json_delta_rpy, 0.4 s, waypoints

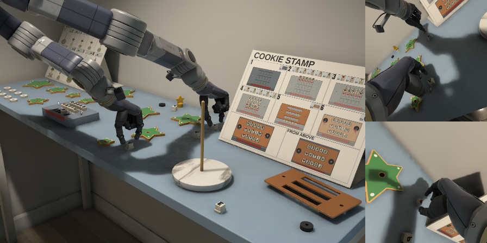R 675 -349 36, -1 -25 -97, 100 -4 0, 21, tips 15 22 125, 15 72 125, 6 43 74, -10 40 66, -21 39 59. L 380 -276 37, 1 0 -100, -100 0 -1, 21, tips 15 -22 125, 15 -71 126, 6 -44 75, -10 -40 66, -21 -39 59. Base. Camera -246 -1144 473, 65 67 -34, 72 -70 0

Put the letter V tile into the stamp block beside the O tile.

{"right": {"position": {"x": 1.1, "y": 3.0, "z": -0.5}, "rotation": {"roll": 0.0, "pitch": 0.0, "yaw": 0.1}, "thumb": {"thumb_x": -0.1, "thumb_y": 0.0, "thumb_z": 0.0}, "index": {"index_x": -0.1, "index_y": -0.9, "index_z": -0.1}, "middle": {"middle_x": -0.1, "middle_y": 0.2, "middle_z": 0.3}, "ring": {"ring_x": -0.1, "ring_y": -0.1, "ring_z": 0.0}, "little": {"little_x": 0.4, "little_y": 0.1, "little_z": 0.0}}, "left": {"position": {"x": 0.7, "y": 1.1, "z": 0.1}, "thumb": {"thumb_x": 0.2, "thumb_y": 0.1, "thumb_z": 0.2}, "index": {"index_x": -0.9, "index_y": -0.3, "index_z": 0.0}, "middle": {"middle_x": -0.1, "middle_y": 0.8, "middle_z": -0.6}, "ring": {"ring_x": -0.1, "ring_y": 0.1, "ring_z": 0.0}, "little": {"little_x": -0.3, "little_y": 0.0, "little_z": -0.7}}, "base": {"forward": 0.0, "left": 0.2, "turn_left": 0.0}}
